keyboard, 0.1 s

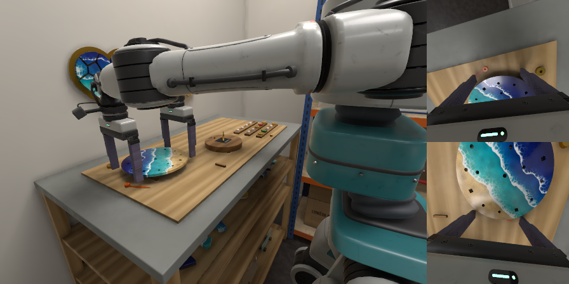R -137 296 729, 0 100 0, -78 0 63, 128. L -274 296 562, 0 100 0, -78 0 63, 128. Base. Camera 334, -1 35 94, 100 2 0

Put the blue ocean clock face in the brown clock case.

R> a1 f1 s1 L> d2 w2
